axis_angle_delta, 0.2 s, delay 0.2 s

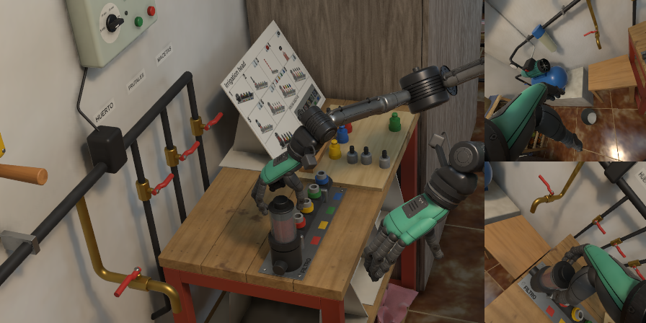R 638 -82 925, -5 0 -100, 99 -10 -5, 62, tips 14 8 124, 24 85 126, 6 84 125, -10 42 56, -22 41 51. L 428 305 1075, 0 0 -100, -99 -17 0, 96, tips 15 12 123, 21 -106 124, 4 -106 125, -13 -107 122, -28 -104 102. Base. Camera 594 1346 1970, 7 -84 -54, -99 -1 -11

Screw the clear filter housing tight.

right position: 0.2 0.0 0.1; rotation: -0.01 -0.02 1.00 52.1; gripper: 6.1; thumb: 0.1 0.1 0.0; index: 0.0 0.1 0.0; middle: 0.0 0.0 0.0; ring: 0.0 -0.1 0.6; little: 0.0 -0.3 0.8
left position: 0.0 0.0 0.0
base: 0.0 0.0 0.0
